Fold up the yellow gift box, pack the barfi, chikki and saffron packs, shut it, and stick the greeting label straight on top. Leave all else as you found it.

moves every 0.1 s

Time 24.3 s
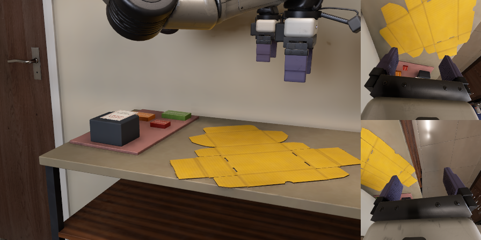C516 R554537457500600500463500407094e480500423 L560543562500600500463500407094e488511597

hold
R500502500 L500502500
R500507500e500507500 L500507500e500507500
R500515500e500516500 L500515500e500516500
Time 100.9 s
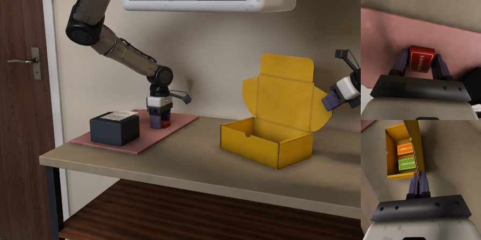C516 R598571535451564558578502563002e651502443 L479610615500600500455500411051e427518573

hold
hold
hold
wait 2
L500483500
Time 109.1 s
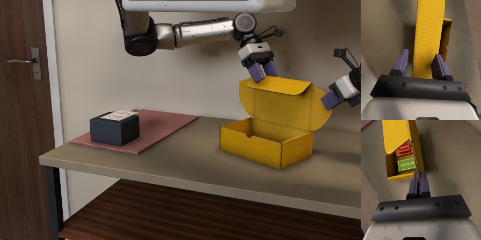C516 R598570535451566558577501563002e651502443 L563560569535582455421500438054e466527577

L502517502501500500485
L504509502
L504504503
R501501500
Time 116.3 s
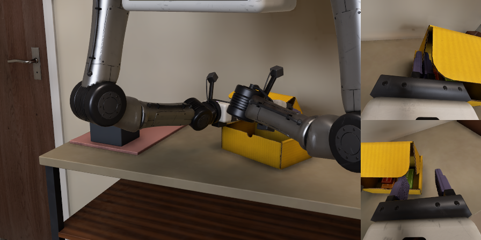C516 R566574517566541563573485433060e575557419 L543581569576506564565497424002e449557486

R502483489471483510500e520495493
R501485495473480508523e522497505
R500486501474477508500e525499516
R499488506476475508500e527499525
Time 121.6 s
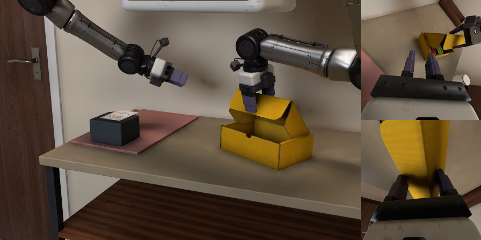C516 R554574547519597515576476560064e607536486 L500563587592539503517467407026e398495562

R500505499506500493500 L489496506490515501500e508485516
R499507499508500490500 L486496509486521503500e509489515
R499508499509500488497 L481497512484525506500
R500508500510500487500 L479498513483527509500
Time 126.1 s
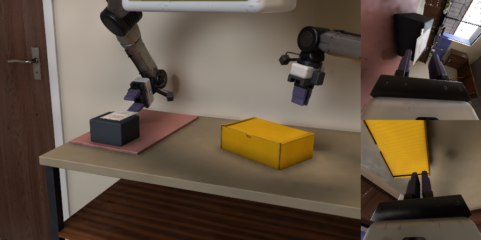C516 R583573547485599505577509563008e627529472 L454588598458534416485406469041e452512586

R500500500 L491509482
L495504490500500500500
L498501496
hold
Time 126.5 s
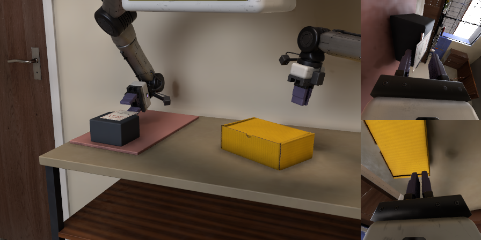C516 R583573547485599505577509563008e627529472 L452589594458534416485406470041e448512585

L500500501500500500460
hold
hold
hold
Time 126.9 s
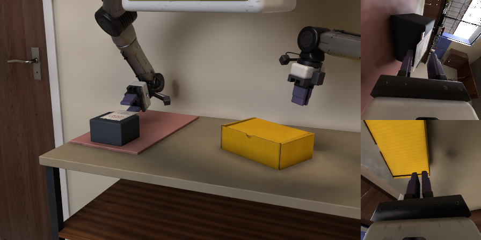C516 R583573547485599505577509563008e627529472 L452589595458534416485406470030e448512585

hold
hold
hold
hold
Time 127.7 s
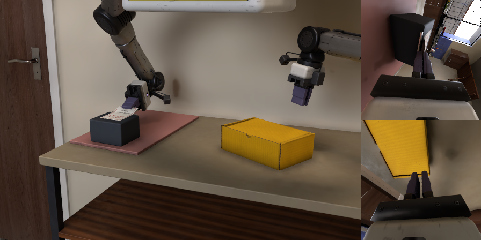C516 R583573547485599505577509563008e627529472 L452588595459536416484407468000e447511586

L504479508509500496500
L504474509510500495500
L504468508510500495500
L504464506508498496500
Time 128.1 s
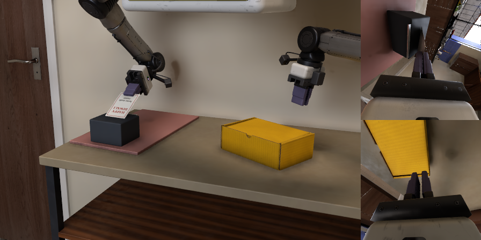C516 R583573547484599505577509563008e627529472 L454576598461550423478414455000e435499588

L510462502504493498500
L518464494500486499500
L528477484498477500500
L536492478496469500500
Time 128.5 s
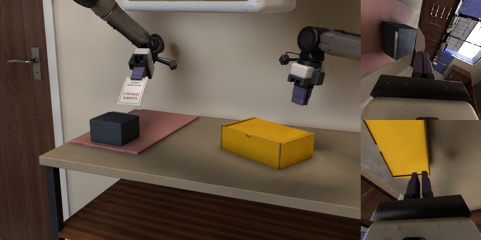C516 R583573547484599505577509563008e627529472 L463564594482552416488414450000e426490587

L540502475496465500500
L540504476496465500500e486500492
L539504477496465499500
L540504478497465499500
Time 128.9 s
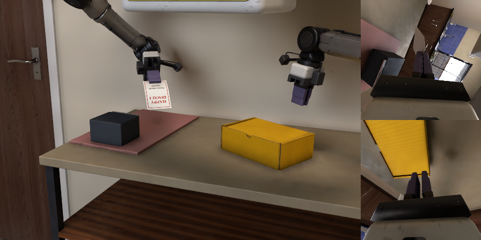C516 R583573547484599505577509563008e627529472 L479565584524547415512412454000e421491584

L540504478497464499500
L539504479497464498500
L539504480497464497500
L539505480498465497500
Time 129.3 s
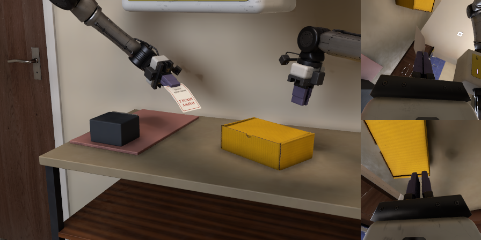C516 R583573547484599505577509563008e627529472 L495566575564543436529410469000e413492578

L538505481498465497500
L536504482498465497500
L531504485499469498500
L525504487499475499500
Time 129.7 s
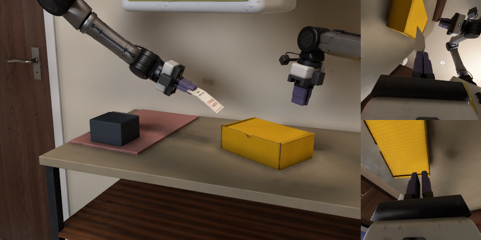C516 R583573547484599505577509563008e627529472 L509568568587539470536408486000e408496573

L522504489500478498500
L520504489500480498500
L518504489500482499500
L517503491500483499500
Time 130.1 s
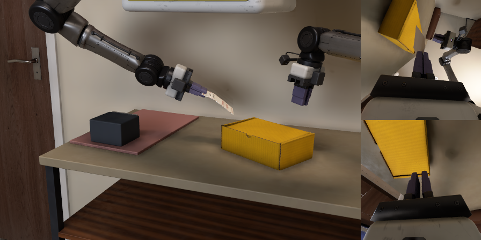C516 R583573547484599505577509563008e627529472 L517569564593537494537407496000e405507564

L516502492500483498500
L518502489500481498500
L522503488500477498500
L525503487501474498500e522563409
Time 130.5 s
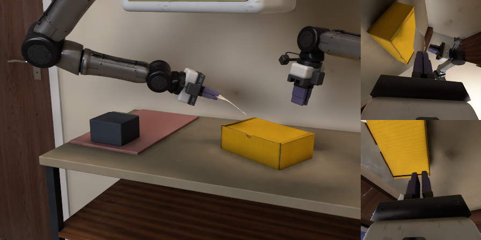C516 R583573547484599505577509563008e627529472 L525570559591535521534406507000e405529539

L527504485501472497500e537558404
L530505485501472496500e551550401
L535508482502475495500e564540401
L541511478503480495500e573527407
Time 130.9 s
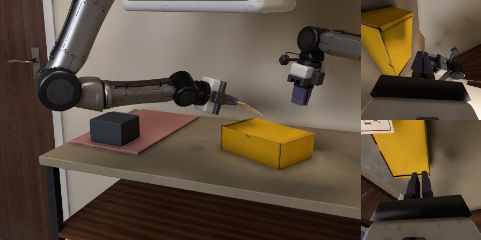C516 R583573547484599505577509563008e627529472 L538573552579529554524404516000e423550499

L544514476504487494500e574514421
L542515478504494494500
L532513483504498495500
L517507491502500498500
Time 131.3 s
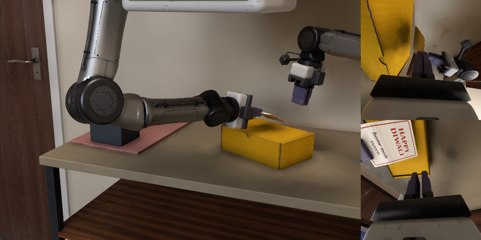C516 R583573547485599505577509563008e627529472 L553578544576520562516402513000e450553472

hold
hold
hold
hold
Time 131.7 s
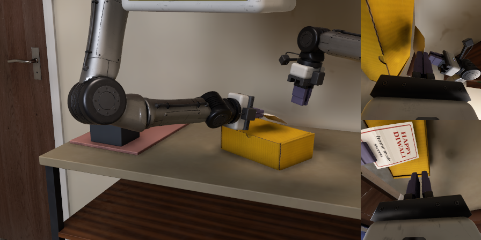C516 R583573547485599505577509563008e627529472 L553578544576521561516402513000e452553471

R493506506499500498500 L499510500499501500500
R484512514497501495500 L497521500499502500500
R476516520496501493500 L497529501498501503500
R475518521496501493500 L499528501496500506500
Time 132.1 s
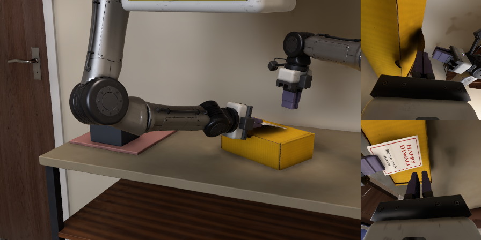C516 R576578553492600501578506562008e621530479 L552587544576524560519403515000e453553471

R479521517497501494500 L501518501492500509500
R483523513498500495500 L500508500490500511500e477509541
R488524507499500497500 L499503500489500513500e477508546
R494523502 L499502500490500513500
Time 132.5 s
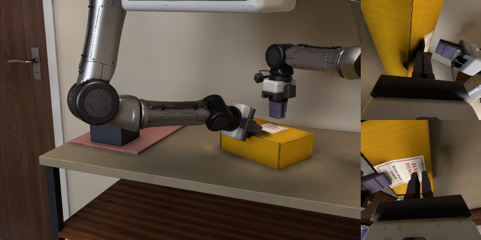C516 R570587558497600498579503561008e611532487 L552591544570544556534410527000e447556484

R499520498 L501501499493501509500
R500514498
R500510499500500500500
R500509499
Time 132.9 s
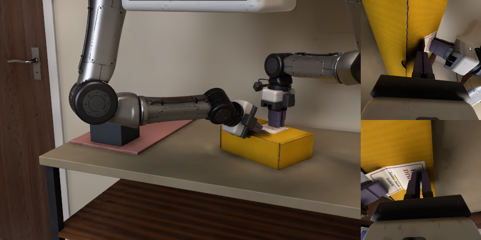C516 R569593557497600498579503561008e609534487 L553590544568550554539413531000e445557490

hold
hold
hold
L500502498499500500510
L500501498499500500509
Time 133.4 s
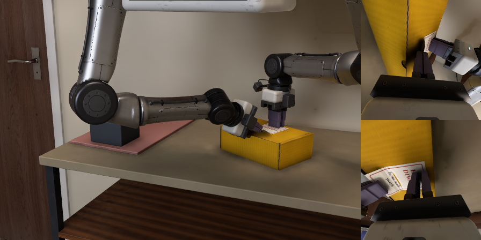C516 R569593557498600498579503561008e609534487 L553590544568549554539413531000e445557490

L500500498
hold
L499499498
L495496494
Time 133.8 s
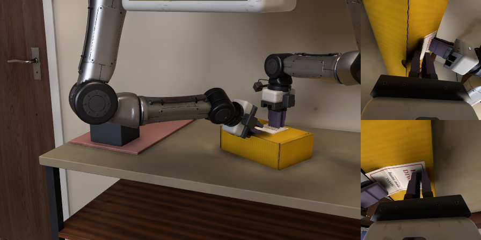C516 R569593557498600498579503561008e609534487 L552590544568550553539413531008e445557490

R499503498 L489491490500501500521
R494497495 L480481484
R489492490 L473471479e469487485
R481495484 L471468476e468485483
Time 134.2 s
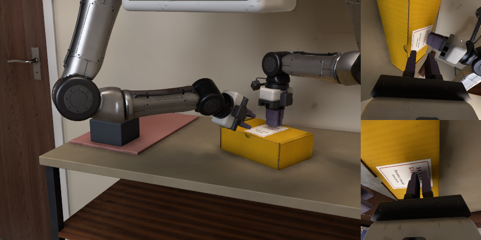C516 R566591555498600498579503561008e609535486 L543581537569550553540414531027e437553486

R479502482 L475470480e473485484
R485508488 L485481489e484491489
R494510496 Le494496495
R500507500
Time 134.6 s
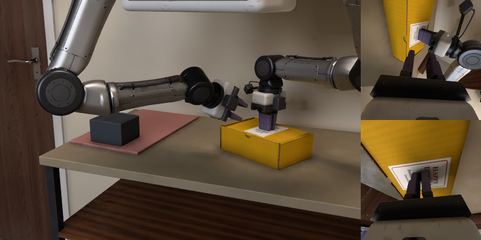C516 R561593551497600498579503561008e607537484 L538575532569550553540414531029e429549482

L501500501
hold
R500503500
R496497497
R491492492
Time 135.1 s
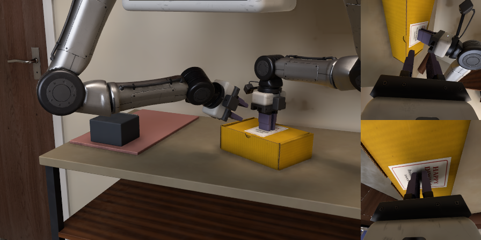C516 R561593550498600498579503561008e607538484 L538575533569550553539413531029e429549481

R484494486
R481502484
R486509489
R494510496
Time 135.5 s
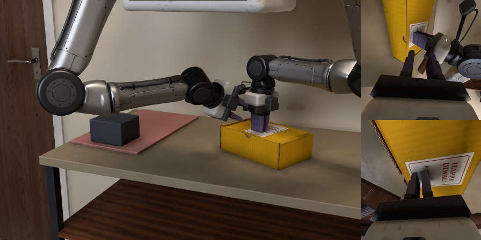C516 R554593545497600498579503561008e605540482 L538575533569550553539413531029e429549481

R500506500
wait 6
L499500500
hold
hold
hold
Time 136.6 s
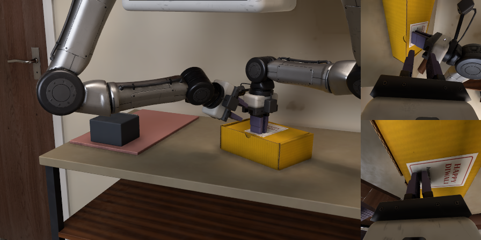C516 R554594545498600498579503561008e605540482 L538575533569550553539413531029e429549481

R502487499500500500532e507495503
R505471497
R516460488502500501500
R527461476503500502500
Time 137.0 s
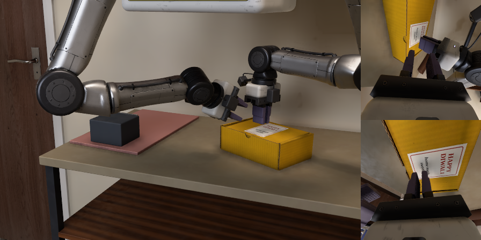C516 R556584543497600499579503561012e610537481 L538575533569550553539413531029e429549481

R535464468504500502500
R537466467504500501500
R534471471503500501500
R527477476503500501500
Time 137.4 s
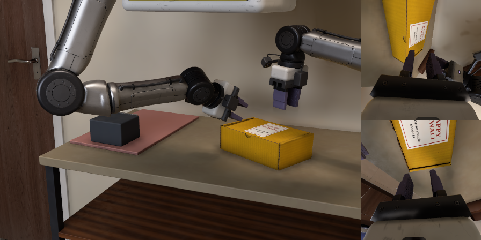C516 R570570530495600505579501561040e626532466 L538575533569550553539413531029e429549482

R516486485
hold
hold
hold
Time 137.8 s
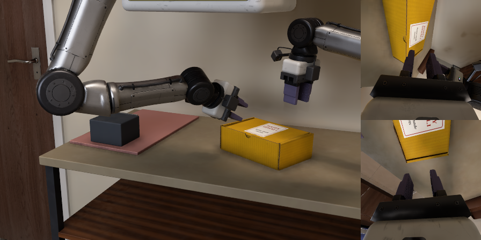C516 R574566526495600507579500561040e630530462 L538575533569550553539413531029e429549481

hold
hold
hold
hold
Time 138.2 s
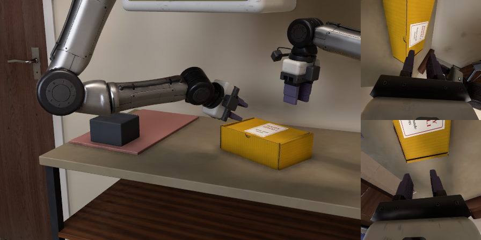C516 R574566526495600507579500561040e630530462 L538575533569550553539413531029e429549481

hold
hold
hold
hold
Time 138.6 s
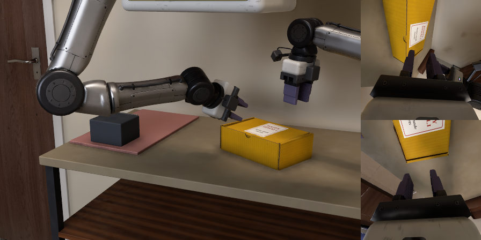C516 R574566526495600507579500561040e630530462 L538575533569550553539413531029e429549481

hold
hold
hold
hold
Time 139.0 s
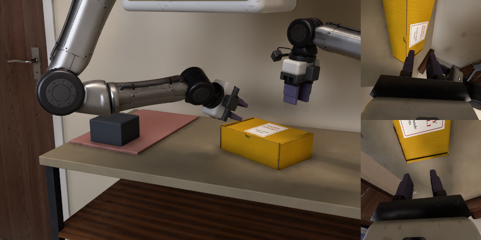C516 R574566526495600507579500561040e630530462 L538575533569550553539413531029e429549481

done
